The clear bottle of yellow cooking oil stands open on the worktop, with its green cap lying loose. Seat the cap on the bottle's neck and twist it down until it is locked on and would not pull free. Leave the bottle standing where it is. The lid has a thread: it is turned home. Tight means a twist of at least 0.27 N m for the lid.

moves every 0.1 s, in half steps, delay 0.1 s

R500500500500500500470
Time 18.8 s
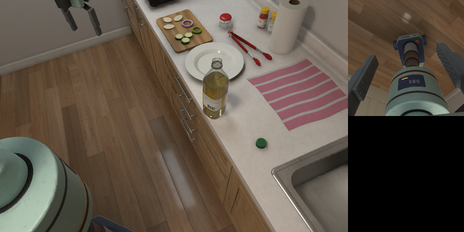C554 R423606412500600500592500460080e383503338

R514502492500498500500
R533506480500496500500
R563510464500492500500
R590514449500488500500
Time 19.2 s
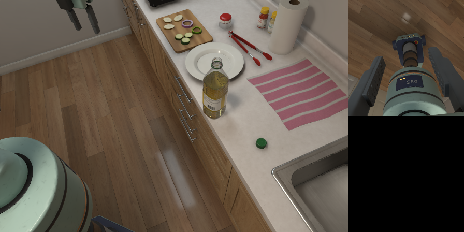C554 R427607410500600500593500462050e384503337

R609518439500484500500
R620520433500482500500
R625522431500482500500
R625522431500482500500
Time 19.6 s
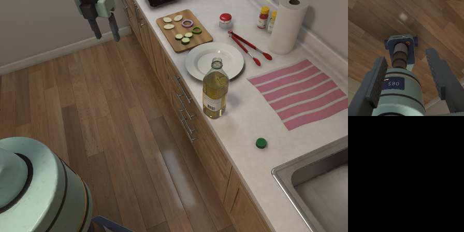C554 R446610400500600500596500471050e390505338

R625522431500484500500
R625520431499484498500
R625520429499482498500
R625522429499482498500
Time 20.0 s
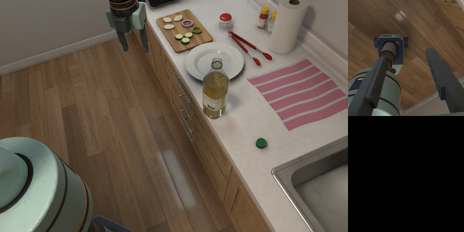C554 R467613389500600500598500480050e400508340

R626522428500482500500
R627522430500482500500
R627522430502482499500
R625522431501482497500
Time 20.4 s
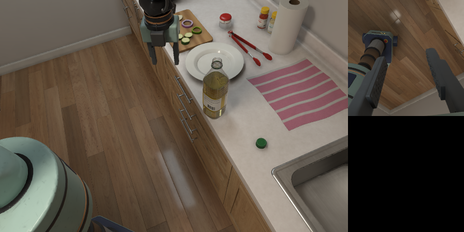C554 R488617378499600500600501491050e413513340

R625522429499484498500
R625520429499484498500
R625522429500484500500
R625522431500482500500
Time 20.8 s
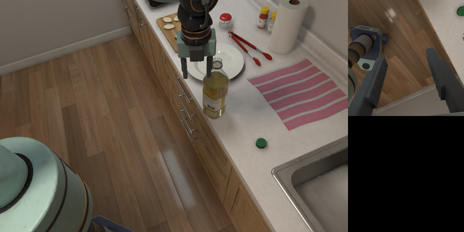C554 R508621367500600500600500500050e427521339

R625522431500482500500
R625522431499482498500
R625522431501482497500
R625522429501482497500
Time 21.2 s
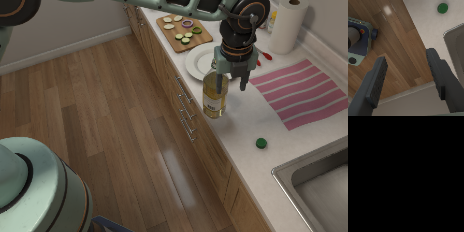C554 R529624356500600500599500511050e442533335

R621520430500482500500
R618520434500484500500
R604518443500486500500
R588516452501488497500
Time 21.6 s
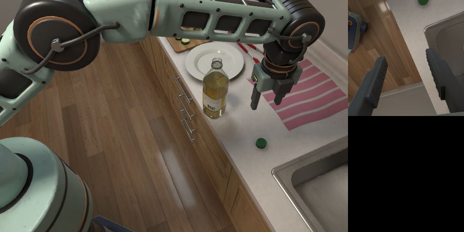C554 R548628345499600500598501520050e457552330

R560510467
hold
R510500494500498500500
hold
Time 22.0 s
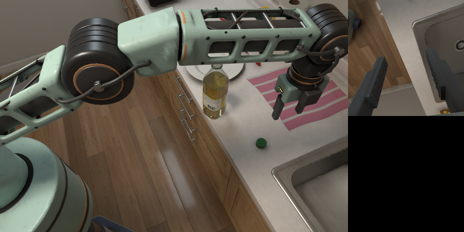C554 R556629341500600500597500523050e463563327

hold
hold
R500518506502514499500
R499540513502528499500
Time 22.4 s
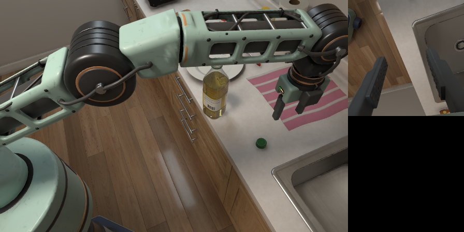C554 R556630341500600500597500523050e463564327

R498572522504550500500
R497594529506564500500
R497610536508576499500
R498620539508584499500
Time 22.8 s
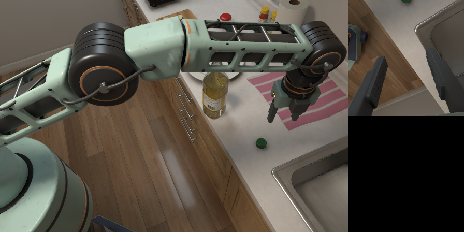C554 R556643345500600503600500491050e464566330

R498624539507588497500
R498626539509590496500
R498626539509590494500
R500624537508588493500
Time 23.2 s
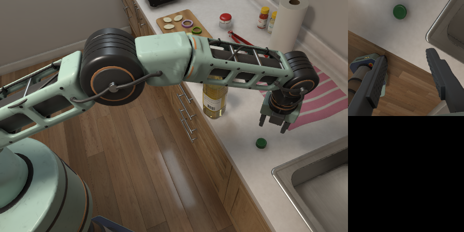C554 R556664352504600507583500444050e465573334

R501618536506584493500
R502608532504576494500
R500590526504560494500
R499576520502544495500
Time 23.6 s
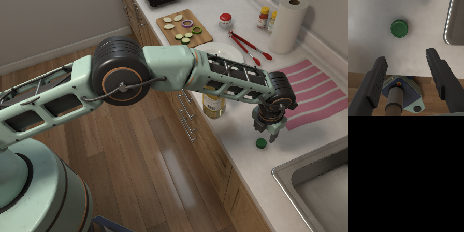C554 R556682357511599506551500414050e465581340

R498566518501526497500
R499558513
R499540513
hold
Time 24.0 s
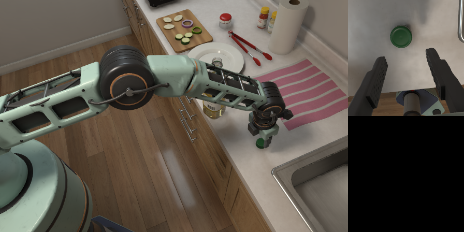C554 R556693359512599505540500408050e466589343

hold
R498500501
hold
hold
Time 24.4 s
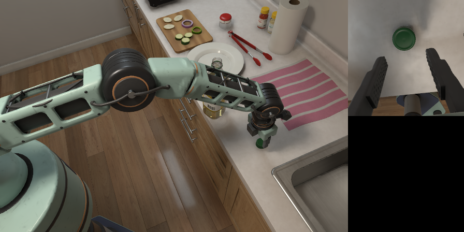C554 R556693360512599505541500409050e466590343

R508518503
R516536507
R521552509
R518552508
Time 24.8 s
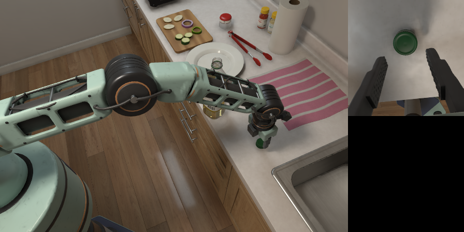C554 R558698361512599505541500409050e467597343

R513542506
R508532503
R504520500
hold
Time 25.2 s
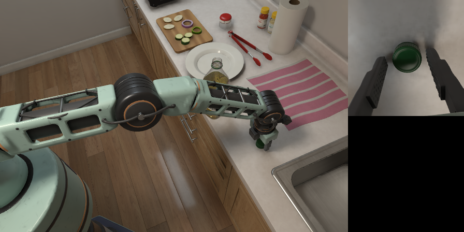C554 R559704362512599505541500409050e467608341

hold
R500500500502500499460
R500500500500500500460
R500500500500500500460
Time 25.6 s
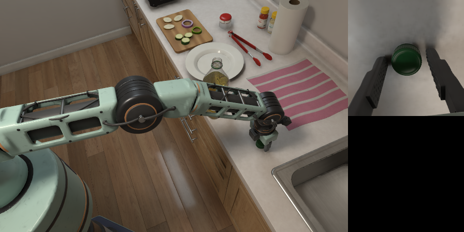C554 R560705362512599506541500409050e467608341

hold
R498500501500500500460
R500500500500500500490
R499500498500500500490
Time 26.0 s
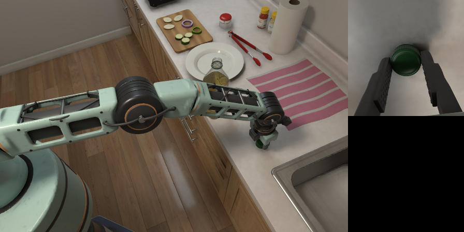C554 R559705362512599506541500409035e467608341

R499500498500500500490
hold
hold
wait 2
R500478500
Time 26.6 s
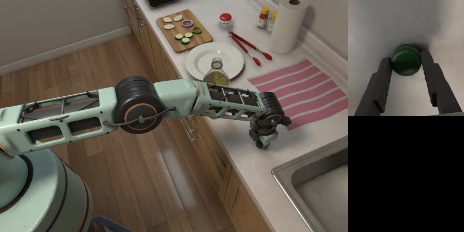C554 R559705362512599506541500409035e467608341

R498456501500498500500
R499436503499486498500
R494428507500470500500
R491418510500450500500
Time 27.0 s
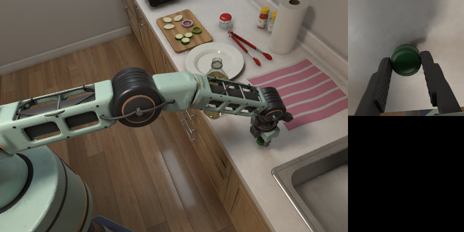C554 R559697362513599506546500411035e467599342

R485404517500436500500
R477388524500424500500e491402499
R468382532500416500500e484400504
R462380539501414502500e481406501
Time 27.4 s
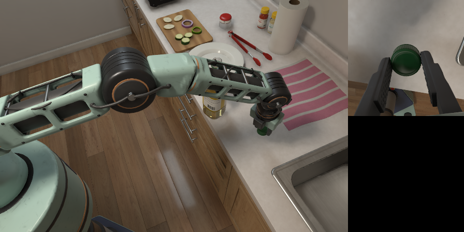C554 R556680366509599511577500436035e466584341

R460380540501412502500
R459378538500412500500
R461382542500412500500
R461382542500412500500
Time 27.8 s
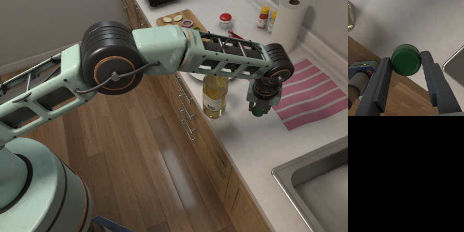C554 R550661373503599514598499481035e462569341

R458382540498412501500
R455384539494414500500
R453392545488414498500
R444404555485414495500
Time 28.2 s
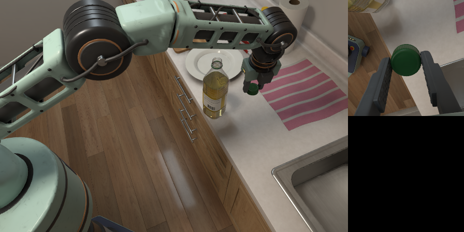C554 R543642379497599511596499529035e458560342

R435420563482414492500
R426444573483414490500
R421464577484416487500
R425484575487422488500
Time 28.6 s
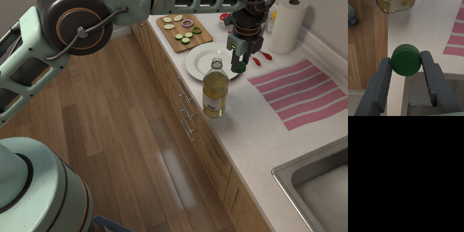C554 R532631390500600501570500571035e450550348

R431496570491430488500
R446504558494442490500
R458506547496456491500
R474504527498474494500
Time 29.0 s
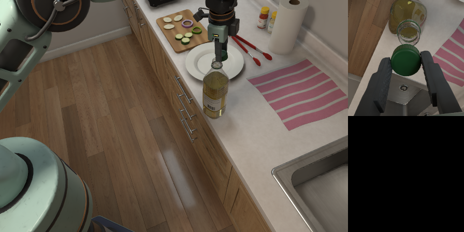C554 R522631401507600497541500591035e442543352

hold
R497500503500496500500
R499500498
hold
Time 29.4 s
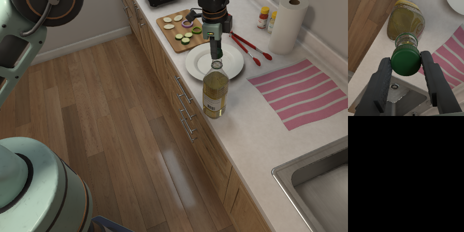C554 R520632402508600497536500593035e441542353

hold
R496510501
R493520505
R493526505
R497522503
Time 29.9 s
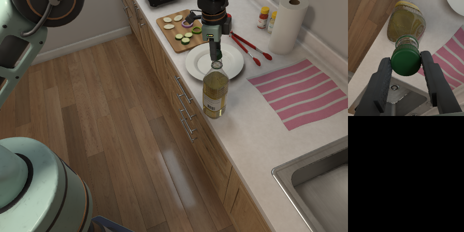C554 R519634403508600497536500593035e442542353

R500514500
R501508497
R503504497
R507500495
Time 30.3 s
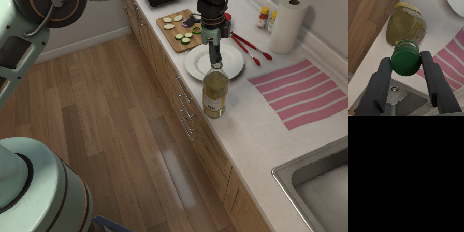C554 R519636403508600497536500593035e442543354

R509500496
R509500496
R506504498501500502500
R501506497503500507500
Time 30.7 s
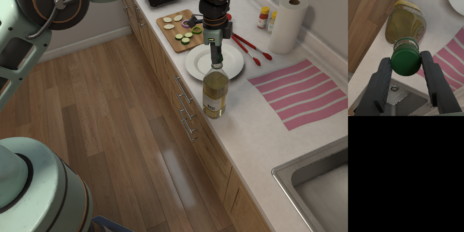C554 R521636402508600497536500593035e443544354

R497510499507500517500
R496512501510500526500
R496512501512500530500
R496512501511500528500
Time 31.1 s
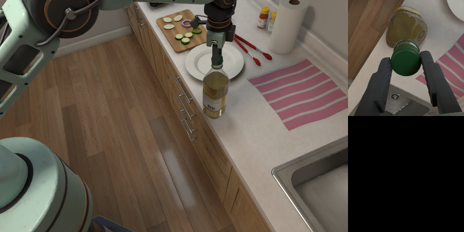C554 R520638402496600501536500593035e448550352

R496512501508500520500
R496514500
hold
hold
